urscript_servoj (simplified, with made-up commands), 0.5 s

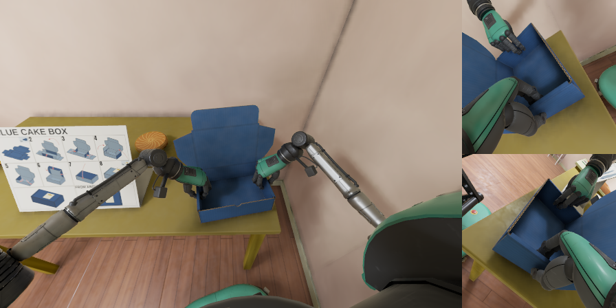R joints 12 37 -6 93 73 -88 -74, 419 -273 52, 0 -1 -100, 13 99 -1, 4, tips 15 36 123, 23 55 124, 6 56 123, -10 44 56, -22 42 51. L joints 53 23 -66 81 80 -65 -50, 447 -23 56, -2 3 -100, 8 100 3, 4, tips 15 -39 122, 24 -58 125, 7 -59 123, -10 -43 56, -22 -42 51. Torso joints 313. Base. Head -18 42. Camera 105 -27 591, 67 -23 -71, -31 -95 2
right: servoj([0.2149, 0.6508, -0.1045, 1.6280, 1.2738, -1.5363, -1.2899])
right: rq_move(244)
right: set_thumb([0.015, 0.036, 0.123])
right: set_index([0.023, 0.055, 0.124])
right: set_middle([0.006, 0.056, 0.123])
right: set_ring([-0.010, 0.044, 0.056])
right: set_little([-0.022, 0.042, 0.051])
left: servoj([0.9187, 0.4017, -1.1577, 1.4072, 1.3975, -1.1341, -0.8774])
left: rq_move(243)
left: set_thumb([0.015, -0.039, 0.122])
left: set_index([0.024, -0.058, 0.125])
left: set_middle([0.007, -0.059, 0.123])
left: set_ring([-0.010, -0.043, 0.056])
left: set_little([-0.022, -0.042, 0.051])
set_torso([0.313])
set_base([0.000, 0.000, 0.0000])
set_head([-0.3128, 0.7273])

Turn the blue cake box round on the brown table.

right: servoj([0.2146, 0.6509, -0.1038, 1.6255, 1.2727, -1.5354, -1.2910])
right: rq_move(254)
right: set_thumb([0.018, 0.058, 0.114])
right: set_index([0.021, 0.044, 0.119])
right: set_middle([0.006, 0.048, 0.119])
right: set_little([-0.021, 0.042, 0.052])
left: servoj([0.9180, 0.4022, -1.1578, 1.4054, 1.3973, -1.1339, -0.8814])
left: rq_move(255)
left: set_thumb([0.017, -0.057, 0.115])
left: set_index([0.022, -0.047, 0.121])
left: set_middle([0.006, -0.052, 0.120])
left: set_ring([-0.010, -0.043, 0.055])
left: set_little([-0.021, -0.042, 0.051])
set_base([0.023, 0.110, -0.2873])
